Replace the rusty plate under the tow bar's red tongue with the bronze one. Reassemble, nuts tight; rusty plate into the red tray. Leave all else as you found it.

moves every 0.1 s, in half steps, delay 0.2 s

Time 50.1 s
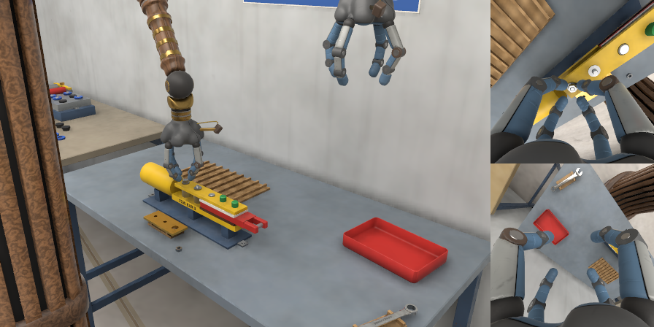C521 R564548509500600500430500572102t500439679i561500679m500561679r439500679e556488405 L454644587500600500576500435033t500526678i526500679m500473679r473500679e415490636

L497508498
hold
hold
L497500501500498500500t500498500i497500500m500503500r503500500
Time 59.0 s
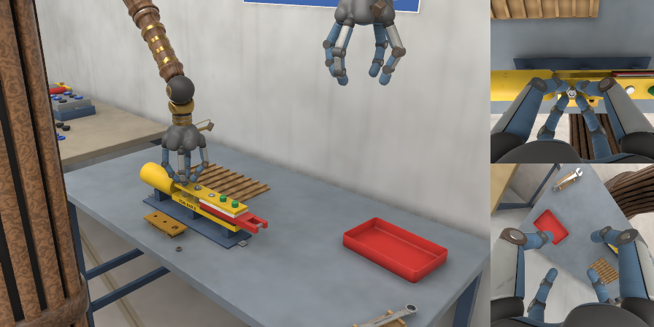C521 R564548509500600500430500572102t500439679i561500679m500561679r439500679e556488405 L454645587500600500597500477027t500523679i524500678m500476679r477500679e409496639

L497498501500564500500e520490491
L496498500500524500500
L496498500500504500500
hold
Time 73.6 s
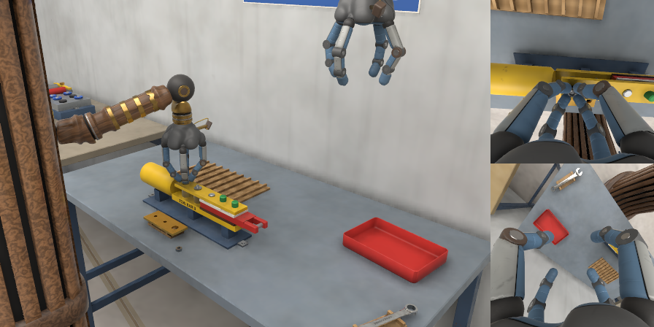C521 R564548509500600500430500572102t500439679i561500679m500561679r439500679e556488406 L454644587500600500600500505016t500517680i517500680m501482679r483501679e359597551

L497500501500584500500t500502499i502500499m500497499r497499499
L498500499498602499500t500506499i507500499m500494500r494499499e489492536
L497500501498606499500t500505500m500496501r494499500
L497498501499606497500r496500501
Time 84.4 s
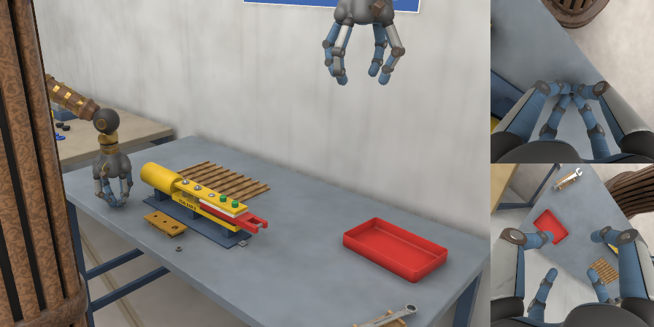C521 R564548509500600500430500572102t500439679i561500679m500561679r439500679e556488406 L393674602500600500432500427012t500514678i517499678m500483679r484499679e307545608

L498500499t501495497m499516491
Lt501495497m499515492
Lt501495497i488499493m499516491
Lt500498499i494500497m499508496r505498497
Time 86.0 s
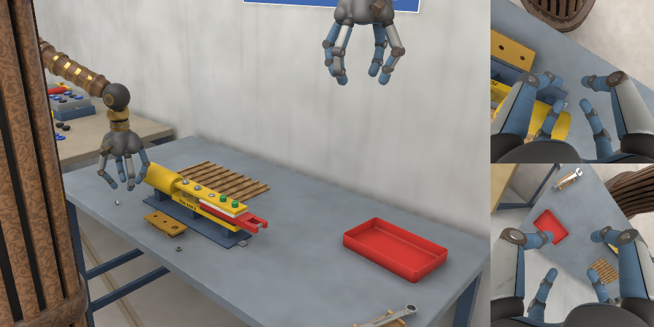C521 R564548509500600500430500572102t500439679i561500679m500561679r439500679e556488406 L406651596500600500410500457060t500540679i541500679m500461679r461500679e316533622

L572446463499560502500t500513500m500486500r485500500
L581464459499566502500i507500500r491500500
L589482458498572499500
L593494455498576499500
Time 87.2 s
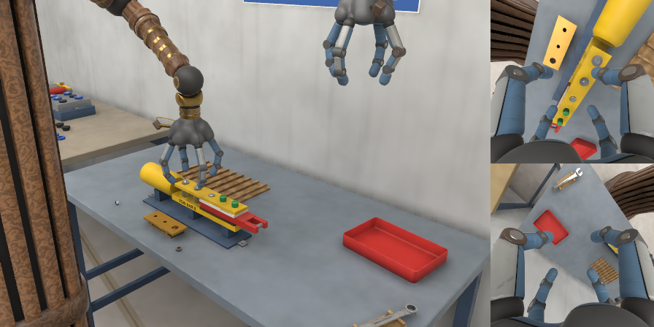C521 R564548509500600500430500572102t500439679i561500679m500561679r439500679e556488405 L467635566499600500470500596104t500562679i562500679m500438679r438500679e409512636

L541508481501536498500
L517510492499518497500
L501510498
hold
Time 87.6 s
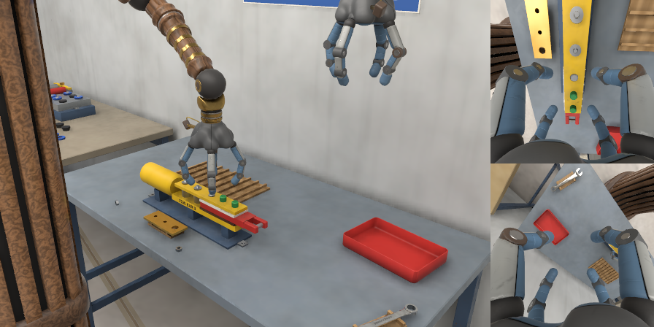C521 R564548509500600500430500572102t500439679i561500679m500561679r439500679e556488405 L478636561499600500501500600104t500562679i562500679m500438679r438500679e423510630

hold
hold
L498500499
hold
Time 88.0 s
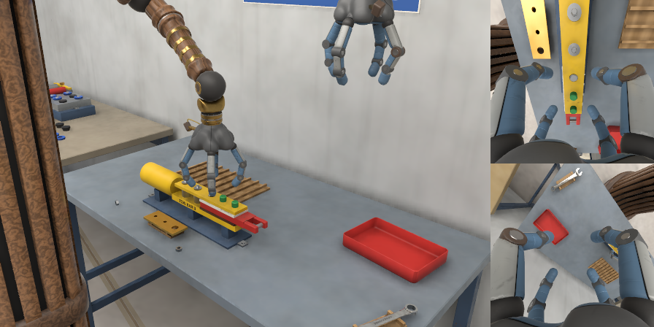C521 R564548509500600500430500572102t500439679i561500679m500561679r439500679e556488405 L478637561500600500501500600104t500562679i562500679m500438679r438500679e423510629

hold
hold
hold
hold
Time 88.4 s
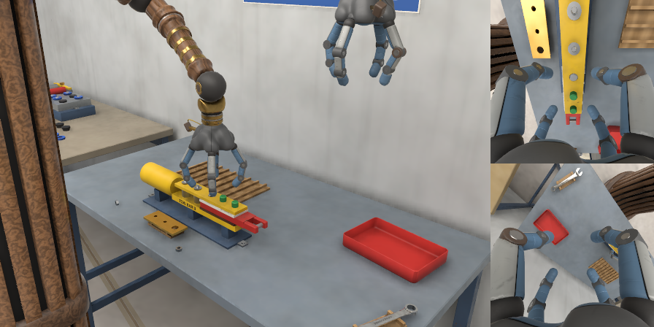C521 R564548509500600500430500572102t500439679i561500679m500561679r439500679e556488405 L478637561500600500501500600104t500562679i562500679m500438679r438500679e423510629

hold
L494498501
hold
hold
L497500501
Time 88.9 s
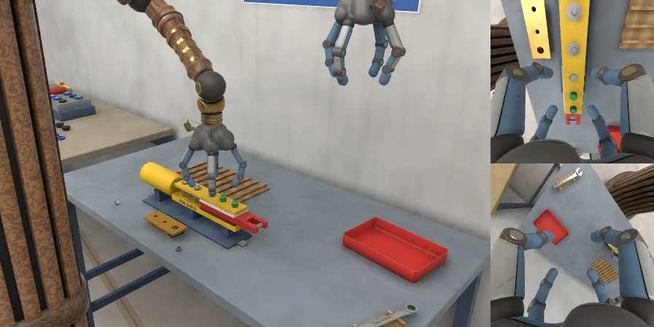C521 R564548509500600500430500572102t500439679i561500679m500561679r439500679e556488405 L477637561500600500501500600104t500562679i562500679m500438679r438500679e422510630

L497508501
L498518499
L498530499
L500540500
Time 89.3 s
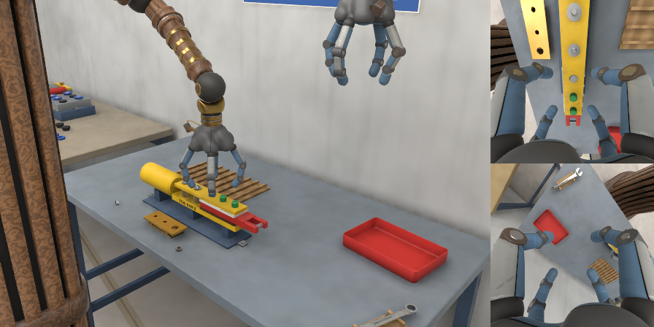C521 R564548509500600500430500572102t500439679i561500679m500561679r439500679e556488405 L477639561500600500501500600104t500562679i562500679m500438679r438500679e422511630

L500546500
L501546503
L497536501500502500500e508520488
L497520501
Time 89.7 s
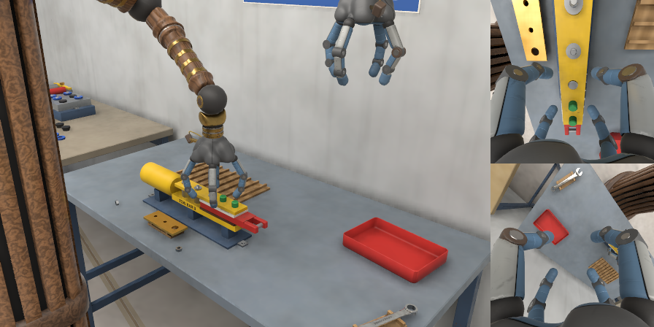C521 R564548509500600500430500572102t500439679i561500679m500561679r439500679e556488405 L478649562499600500501500600104t500562679i562500679m500438679r438500679e423519627

L497508501
hold
hold
hold
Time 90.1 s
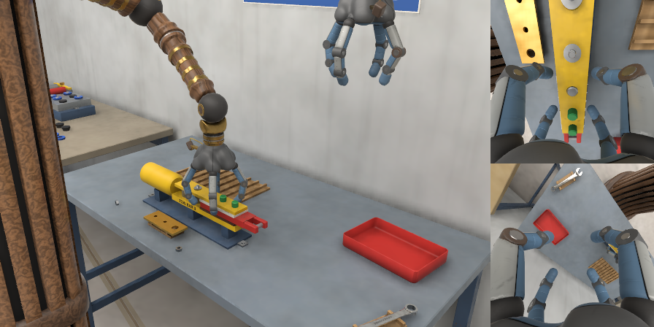C521 R564548509500600500430500572102t500439679i561500679m500561679r439500679e556488405 L478652562499600500502500600104t500562679i562500679m500438679r438500679e424520626

Lt500495500i495500500m500505500r506500500
Lt500489500i489500500m500511500r511500500
Lt500488500i488500500m500512500r512500500
Lt500488500i488500500m500512500r512500500
Lt500499500i496501500m501500500r501500500
Lt500495498i492501498m500508498r508499498
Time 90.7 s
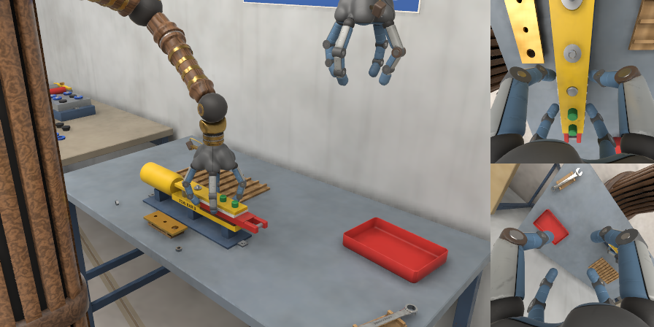C521 R564548509500600500430500572102t500439679i561500679m500561679r439500679e556488405 L478652562499600500502500600087t500553679i554499679m500447679r446500679e424520626

Lt500490496i484501495m499516495r515499495
L498500499t500485495i479501493m499521493r522499493
Li480502493
Li481504494m497518494r518497494
hold
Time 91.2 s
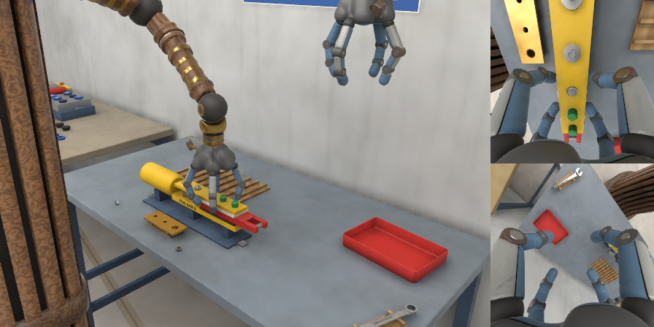C521 R564548509500600500430500572102t500439679i561500679m500561679r439500679e556488405 L478652562499600500502500600081t500550678i550498678m501450678r450502678e424520626

Li482505494m495517495r516495495
Li482506494r516494495
R496498500
hold
hold
Li482507494m494517495r516493495
L498496499
Li482508494m493517495r516492495
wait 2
Li482509494m492517495
L498494499
L498490499i481510494r516491495
L498486499
L498478499
L498472499i481510493m491517494r516491494
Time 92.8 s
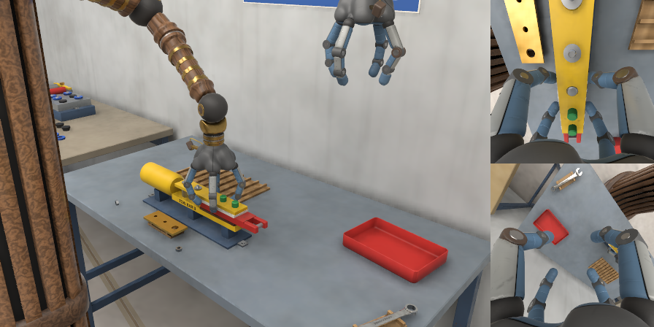C521 R564548509500600500430500572102t500439679i561500679m500561679r439500679e556488405 L478652562499600500502500600080t500550678i550498678m502451678r451502678e424520626

L497466498
L497454498
L498450499
L497452501i481511493m490517494r516490494
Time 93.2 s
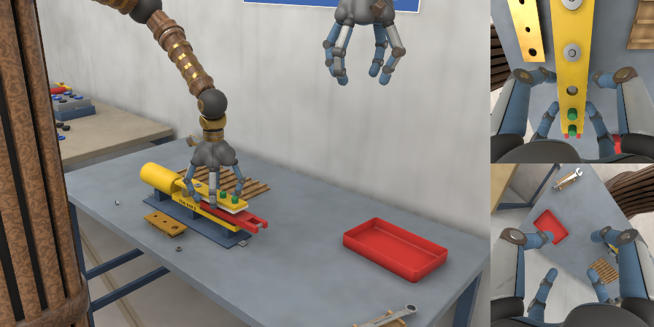C521 R564548509500600500430500572102t500439679i561500679m500561679r439500679e556488405 L478647562500600500502500600080t500550678i550499679m502451678r451502678e423517628

L497452501e506468506
L497448501e507468504
L496450500e504470505
L497452501e504468505
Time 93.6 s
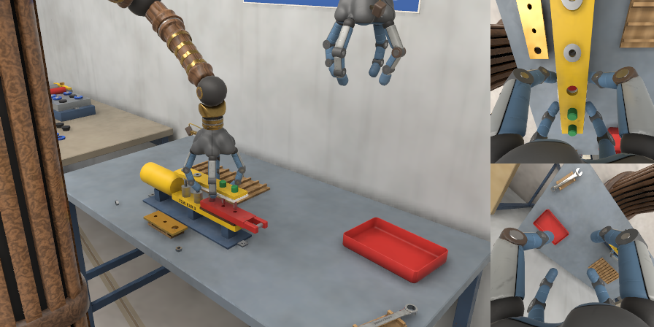C521 R564548509500600500430500572102t500439679i561500679m500561679r439500679e556488405 L479638561500600500502500600080t500550678i550499679m502451678r451502678e422511630

L497462501i481512492m489517494r516489494e506474502
L497474501e506486499
L496484500e503494499
Le507496497
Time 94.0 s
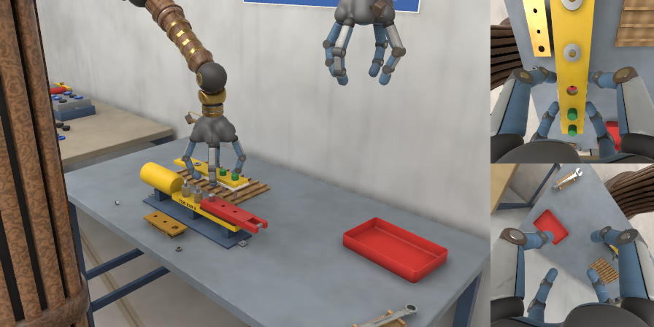C521 R564548509500600500430500572102t500439679i561500679m500561679r439500679e556488405 L479630562500600500502500600080t500550678i550499679m502451678r451502678e422506631

hold
Li481512493m488517494r517488494
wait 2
L496494500
hold
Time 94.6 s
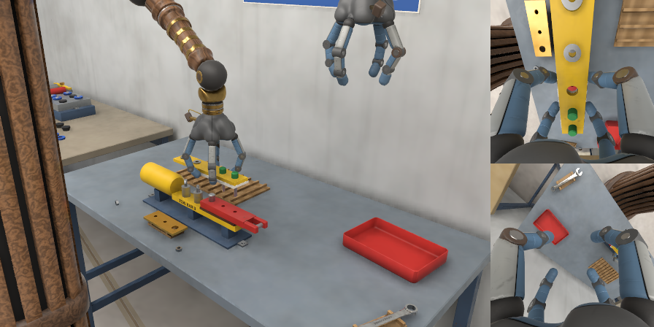C521 R564548509500600500430500572102t500439679i561500679m500561679r439500679e556488405 L478630561500600500502500600080t500550678i550499678m501451678r451502678e422506631

hold
hold
L493492507
L486492515
L477490525e484486511
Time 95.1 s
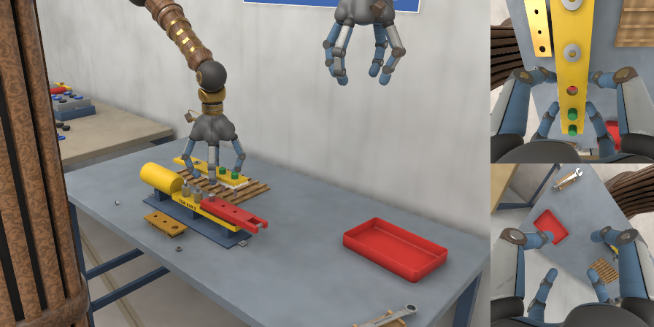C521 R564548509500600500430500572102t500439679i561500679m500561679r439500679e556488405 L478630562500600499502501600080t500550678i550499678m501451678r451502678e422506631

R493500500 L470490535e473484516
R485508505500496500500 L462492552e460480522
R472522513500492500500 L454492561e450476525
R454546523500488500500 L451492566e444468528
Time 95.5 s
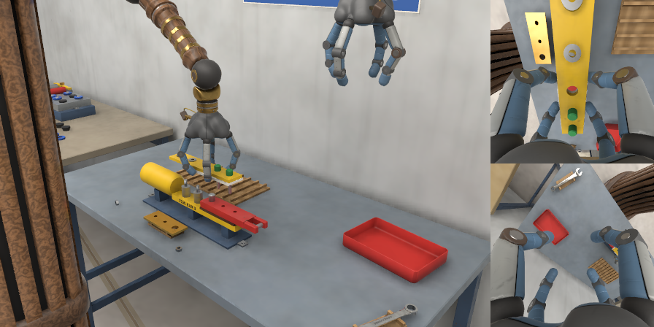C521 R563548509500600500430500571102t500439679i561500679m500561679r439500679e556488405 L474630568500600500502500600080t500550678i550499678m501451678r451502678e417504634

R439564532500482500500 L448492566e443468525
R431574537501478498500 L449492567e445468522
R427578536501478498500 L449492567e445470519
R427578536500478500500 L449490567e433478519
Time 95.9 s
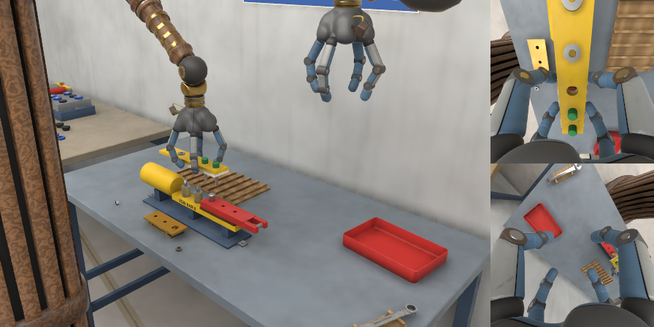C521 R553560515499600500422500563102t500439679i561500679m500561679r439500679e557494410 L463630583500600499502501600080t500550678i550499678m501451678r451502678e403499640

R427578536500478500500 L448490566e415500517
R426578538500478500500 L448492566e420498513
R427578536501478498500 L449492567e420496510
R427578536503478499500 L451490566e416504505
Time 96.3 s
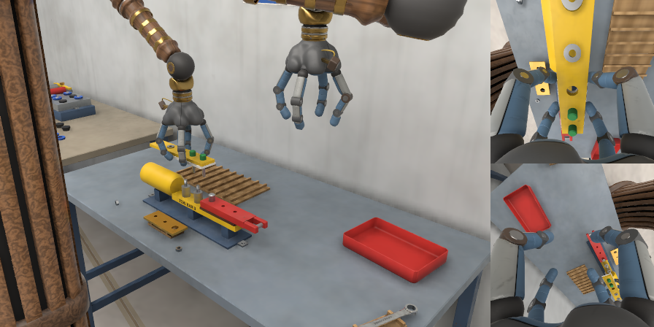C521 R538578523500600499413500549102t500439679i561500679m500561679r439500679e559504420 L452630598500600499502501600080t500550678i550499678m501451678r451502678e386496645

R427578536502478501500 L451492566e430494502
R430578536502478501500 L452492564503500502500e448476502
R431580534500478500500 L455492559e443490499
R430580536501478498500 L464490548e438508496
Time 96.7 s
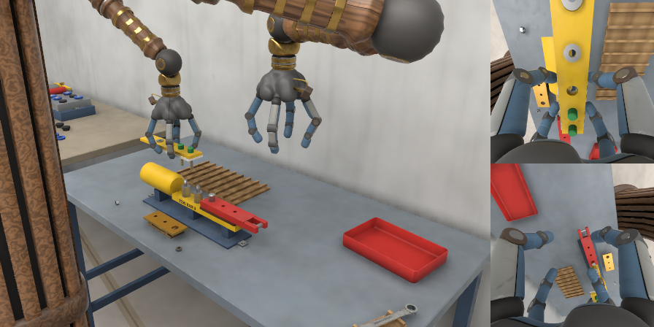C521 R520599533500600499405500531102t500439679i561500679m500561679r439500679e559518437 L440630616500600499502501600080t500550678i550499678m501451678r451502678e364495646

R430578535503478499500 L470490540
R428578534502478501500 L478492526
R431578534502478501500 L489490514
R432578532503478499500 L495490504
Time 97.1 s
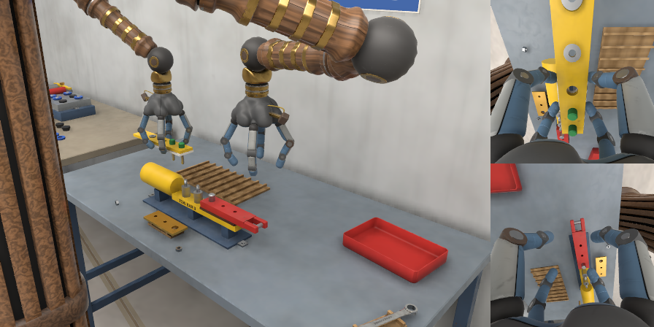C521 R504617542500600499401500514102t500439679i561500679m500561679r439500679e556529454 L434631625500600500502500600080t500550678i550499678m501451678r451502678e354496645

R436576530503480499500
R449566524502484501500
R463554517502490501500
R481534507503494499500
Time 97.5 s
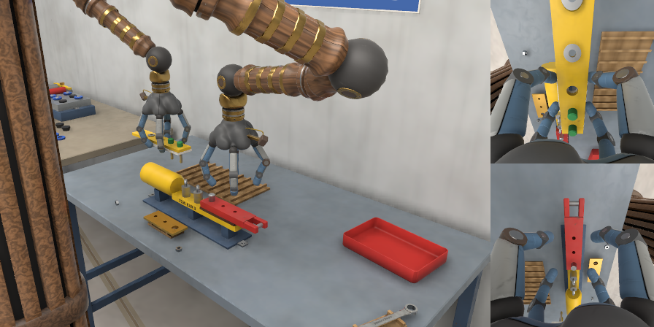C521 R492632549500600499400500500102t500439679i561500679m500561679r439500679e551537465 L433631626500600500502500600080t500550678i550499678m501451678r451502678e353495645

R494518498
R500506496
hold
hold
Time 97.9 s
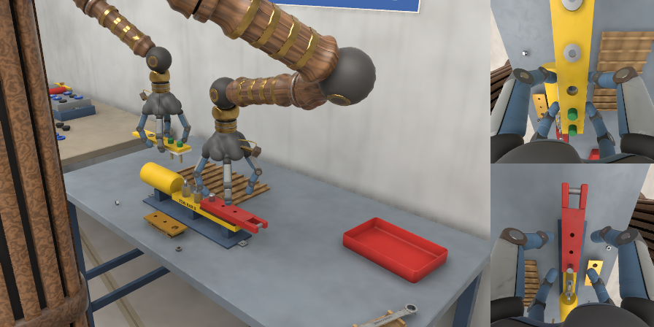C521 R488640551500600500400500496102t500439679i561500679m500561679r439500679e547541470 L433631626500600500502500600080t500550678i550499678m501451678r451502678e353495645

hold
hold
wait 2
R503498492 L502488494
L503488492
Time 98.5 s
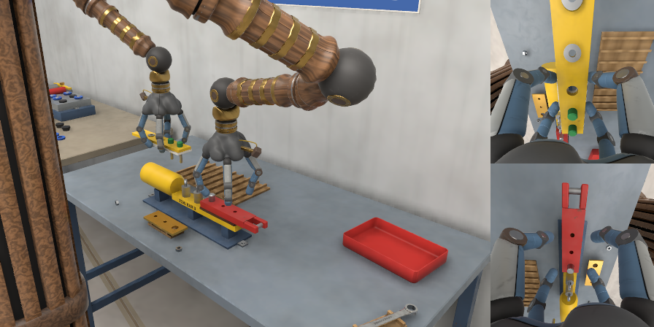C521 R488640551500600500400500496102t500439679i561500679m500561679r439500679e547542470 L433631626500600500502500600080t500550678i550499678m501451678r451502678e353495645

hold
R500500496
hold
hold
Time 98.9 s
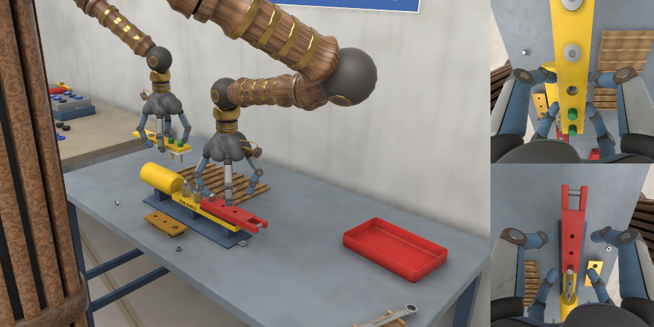C521 R489640551500600500400500496102t500439679i561500679m500561679r439500679e548541469 L433630626500600500502500600080t500550678i550499678m501451678r451502678e354495645

R499502497
R500512496
R502526497
R505540496
R505548496
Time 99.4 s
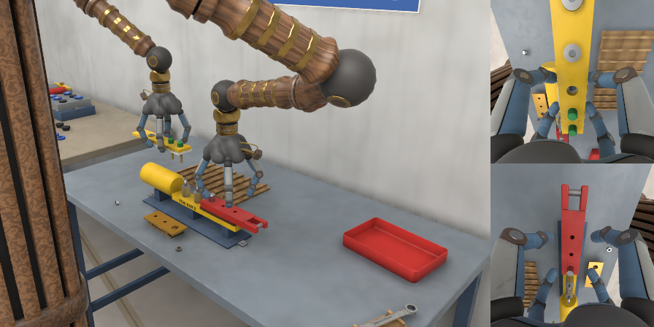C521 R489642551500600500400500496102t500439679i561500679m500561679r439500679e547542469 L433630626500600500502500600080t500550678i550499678m501451678r451502678e353495645

R505548496500500500500
R502540497
R500526496
R500514496
